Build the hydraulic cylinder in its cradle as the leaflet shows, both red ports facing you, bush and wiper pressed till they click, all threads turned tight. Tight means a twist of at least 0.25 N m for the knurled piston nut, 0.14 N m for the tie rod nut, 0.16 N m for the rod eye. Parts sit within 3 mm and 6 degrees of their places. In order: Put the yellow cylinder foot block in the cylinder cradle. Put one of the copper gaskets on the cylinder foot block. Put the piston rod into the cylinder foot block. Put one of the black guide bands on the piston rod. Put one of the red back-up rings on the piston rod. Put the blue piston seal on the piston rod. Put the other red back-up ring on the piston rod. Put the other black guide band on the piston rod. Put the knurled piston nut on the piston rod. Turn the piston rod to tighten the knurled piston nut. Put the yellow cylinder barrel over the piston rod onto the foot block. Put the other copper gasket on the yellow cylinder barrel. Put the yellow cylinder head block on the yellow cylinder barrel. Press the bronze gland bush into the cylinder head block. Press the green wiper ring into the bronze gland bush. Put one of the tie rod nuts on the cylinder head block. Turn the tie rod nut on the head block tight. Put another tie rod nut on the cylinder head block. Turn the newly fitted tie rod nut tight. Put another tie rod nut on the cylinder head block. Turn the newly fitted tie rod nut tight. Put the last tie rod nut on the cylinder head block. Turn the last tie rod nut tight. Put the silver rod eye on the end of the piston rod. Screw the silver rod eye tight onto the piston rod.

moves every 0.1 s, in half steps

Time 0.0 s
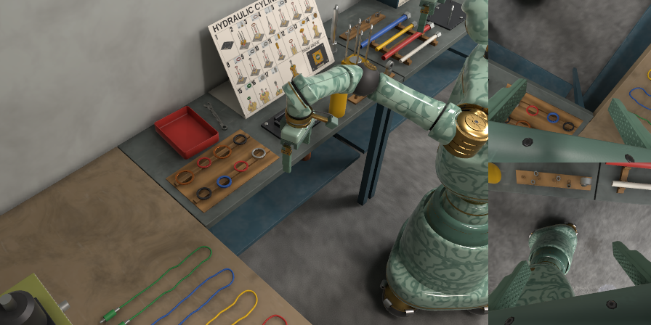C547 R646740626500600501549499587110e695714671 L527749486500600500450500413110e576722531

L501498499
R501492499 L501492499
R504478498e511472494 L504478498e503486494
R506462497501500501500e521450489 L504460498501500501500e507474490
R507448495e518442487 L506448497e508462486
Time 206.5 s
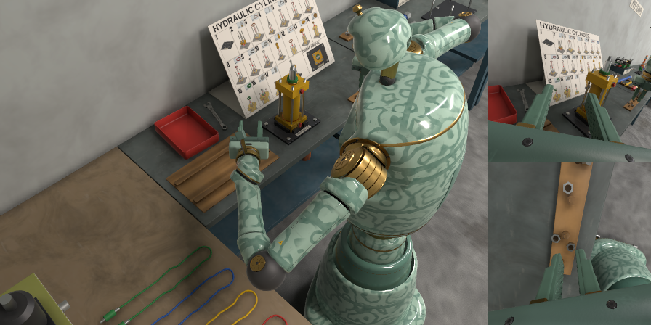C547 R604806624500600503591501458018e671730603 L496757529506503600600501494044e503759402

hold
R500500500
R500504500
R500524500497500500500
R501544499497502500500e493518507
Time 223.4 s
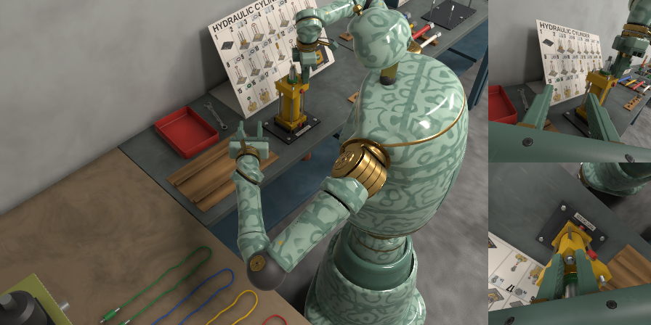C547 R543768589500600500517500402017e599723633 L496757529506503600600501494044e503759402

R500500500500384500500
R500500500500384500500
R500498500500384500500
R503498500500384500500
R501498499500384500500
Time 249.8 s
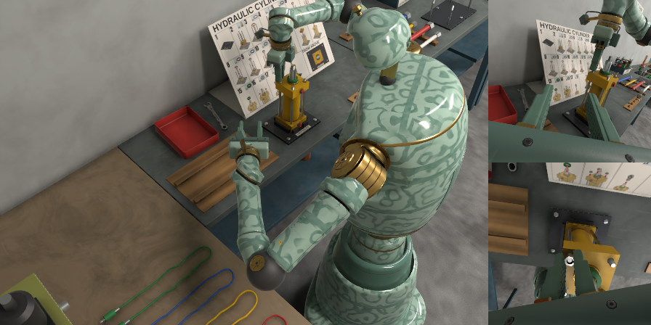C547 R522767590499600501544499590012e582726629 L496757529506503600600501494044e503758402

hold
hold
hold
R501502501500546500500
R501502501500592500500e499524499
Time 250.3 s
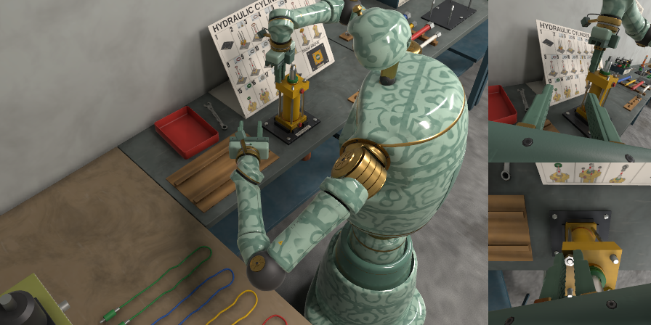C547 R522767590500600501564500577012e581727629 L496757529506503600600501494044e503758402

R501502501500610500500
R501502501500610500500
R501502501500610500500
R501502501500612500500e504508501
R503502500500612500500
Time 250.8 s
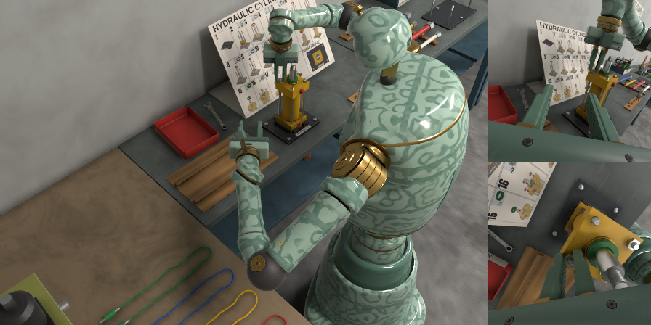C547 R522767590500600501599500484012e581731628 L496757529506503600600501494044e504759402

R503502500500610500500e501502501
R503502500499610501500e506496503
R501502499500610500500
R501502499499612499500e500506500
R501502499499612499500e501500501
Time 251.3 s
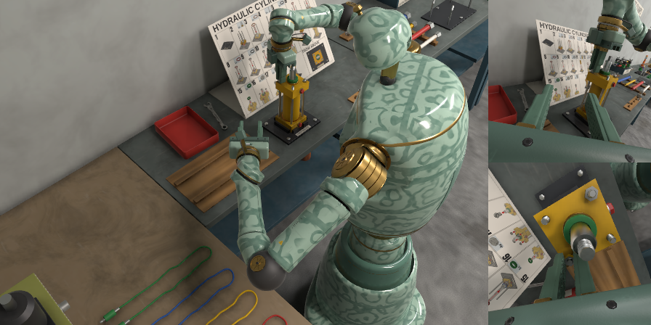C547 R523767590500600500536500407012e581732628 L496757529506503600600501494044e503759402

R501502499500610500500
R500502500500610500500e499504499
R499502499500610500500e500498500
R499502499500610500500e500498500
R499502499500610500500e500500500
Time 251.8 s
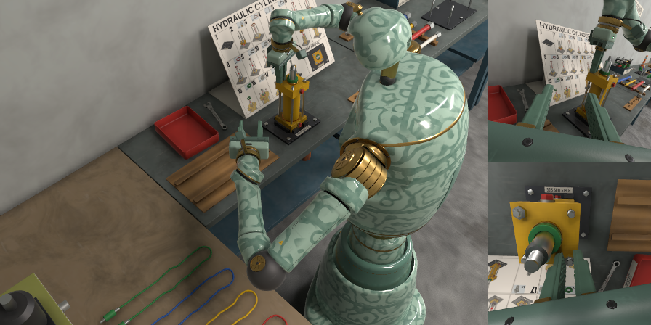C547 R522768589499600500438500422012e581732628 L496757529506503600600501494044e504759402

R499502499499610499500e500502500
R499502499499610499500e500502500
R497502500500610500500
R499502501500610500500e499504499
R499502501499610499500e501496501
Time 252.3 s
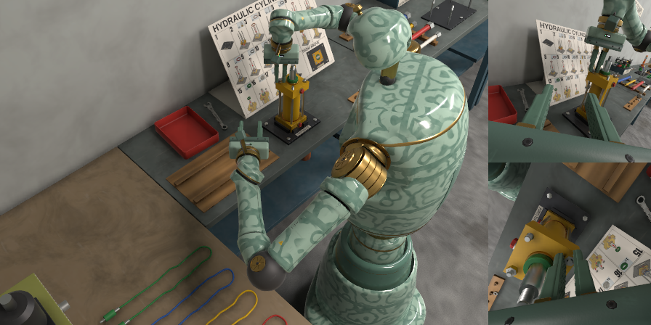C547 R522768589499600500401499514012e581733628 L496757529506503600600501494044e504759402

R499502501499610499500e501494501
R499502501500610500500
R499502501500610500500e499502499
R499502501499602499500
R499502501500564500500
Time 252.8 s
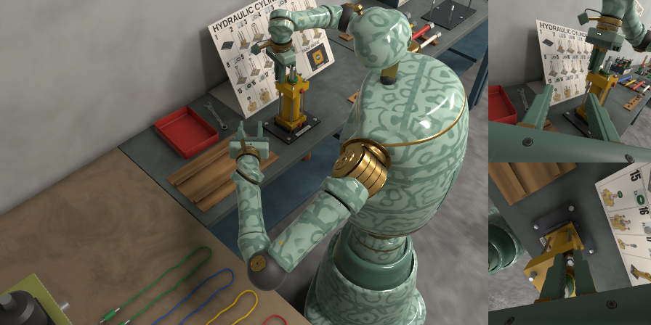C547 R522768589499600501456499590012e580733628 L496757529506503600600501494044e504759402

R500502500500524500510
R500502500500504500505
R500500500
R503496500500496500500
R504496501499488499500
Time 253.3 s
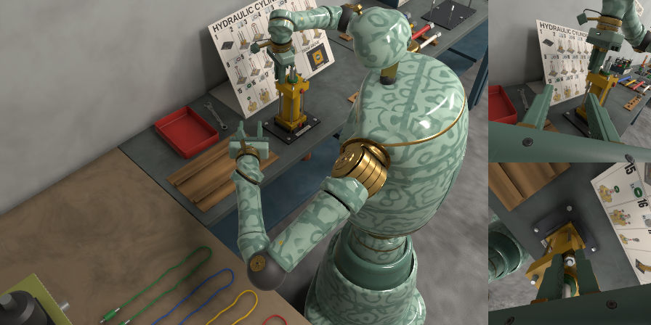C547 R522768590499600501458499591017e580733628 L496757529506503600600501494044e504759402

R504496501500448500500
R503498500500408500500
R501498499500388500500
R500498500500386500500
R500500500501386501500
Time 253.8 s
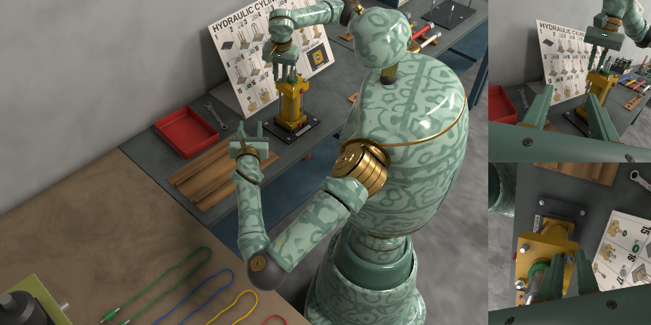C547 R522767590500600500403499524017e581728629 L496757529506503600600501494044e504759402

R500500500501384501500
R501498499500384500500
R501498499500386500500
R500498500500386500500
R501498501500384500500
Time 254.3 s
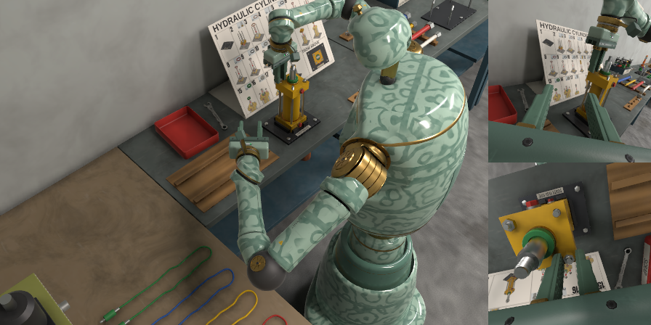C547 R522767590500600501434500425017e582722629 L496757529506503600600501494044e504759402

R501498499500384503500
R501500499500386503500
R500500500500386500500
R500498500500384500500
R500498500501384501500
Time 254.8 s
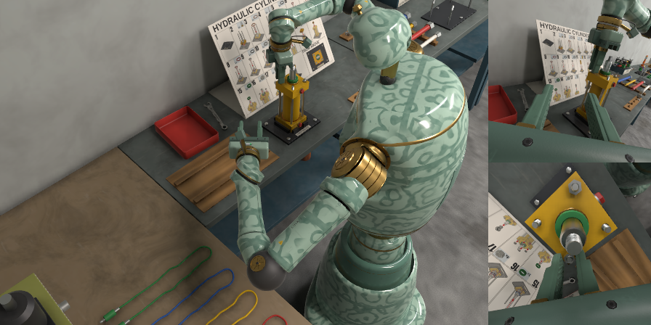C547 R522768590499600500537501407017e583717629 L496757529506503600600501494044e504759402

R501500499501384501500
R501500499500386500500
R500498500500386500500
R500498500500386500500
R503498500501384501500
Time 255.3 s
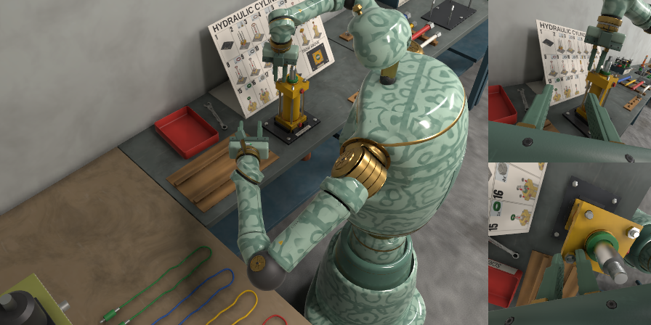C547 R522767590499600500599501489017e584712629 L496757529506503600600501494044e504759402

R501500499501384501500
R500500500500386500500
R500500500500384500500
R500498500500392500500
R501498499500434500500
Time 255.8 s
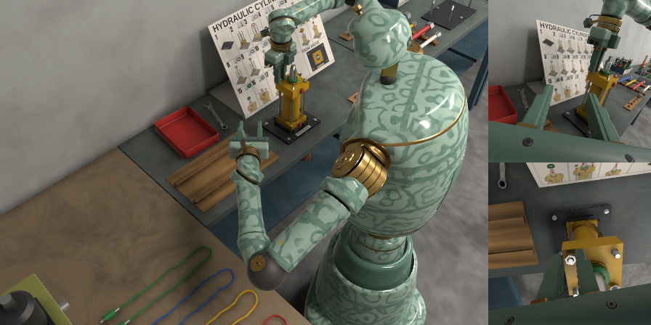C547 R522767590499600500561500579017e584709628 L496757529506503600600501494044e504759402

R501498499500476500500
hold
hold
R500500500500502500483
hold
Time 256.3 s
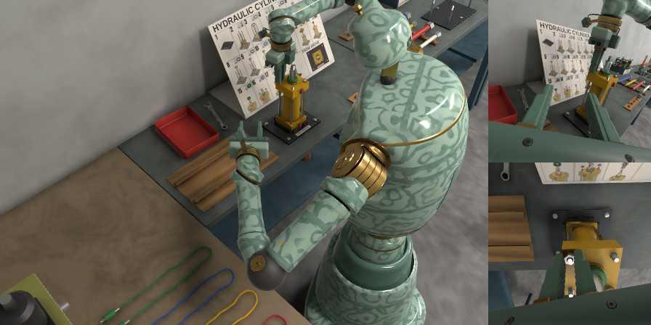C547 R522767590499600500558500582012e584708628 L496757529506503600600501494044e504759402

hold
hold
R501500499500508500500
R501500499500548500500
R501500499500592500500
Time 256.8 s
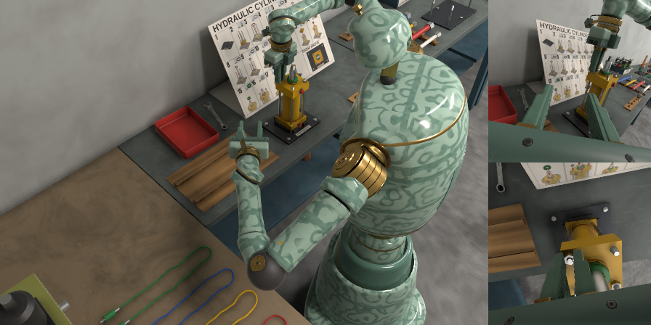C547 R522767590499600500577500564012e584709628 L496757529506503600600501494044e504759402

R501500499500610500500
R501500499500614500500
R501500499499616499500
R501500499499616499500
R500500500500614500500
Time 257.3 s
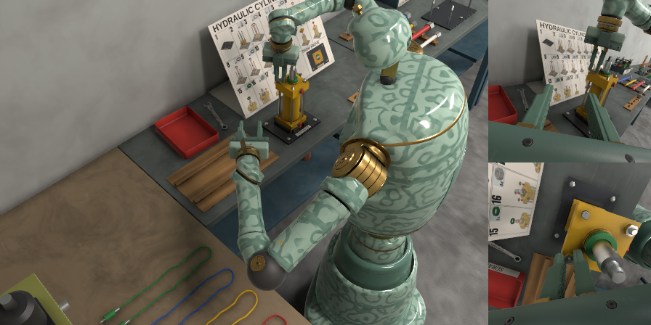C547 R522768590500600501593501462012e584713629 L496757529506503600600501494044e504759402

R500500500500614500500
R500500500499616501500
R500500500499616501500
R500500500500616500500
R500500500500616500500
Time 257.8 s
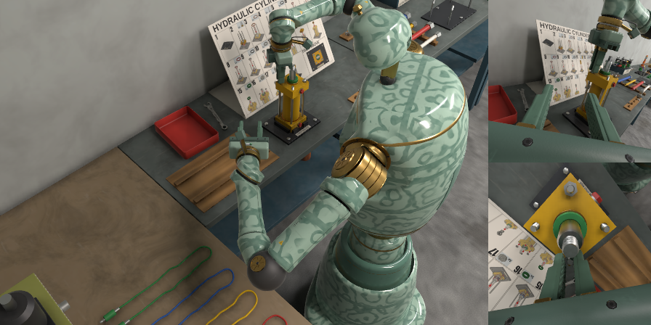C547 R522768590499600501509501400012e583717629 L496757529506503600600501494044e504759402

R500500500500614500500
R500500500499614499500
R499500501499616499500
R499500501500616500500
R499500501500616500500
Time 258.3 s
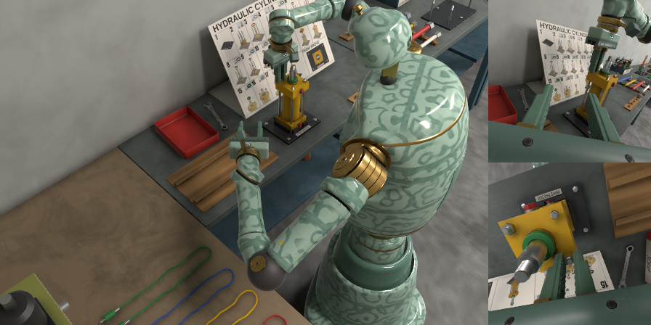C547 R522768590500600500416500446012e582723629 L496757529506503600600501494044e504759402

R500500503500616500500
R500500503500614500500
R500500503500614500500
R500500503500616500500
R500500503500616500500
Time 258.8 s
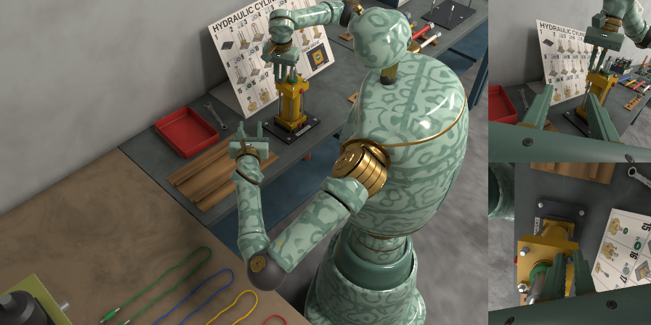C547 R522768589499600500413499549012e582729629 L496757529506503600600501494044e504759402

R501500501500614500500
R501500501500608500500
R501500501500568500500
R501500501500524500510
R501500501500502500505
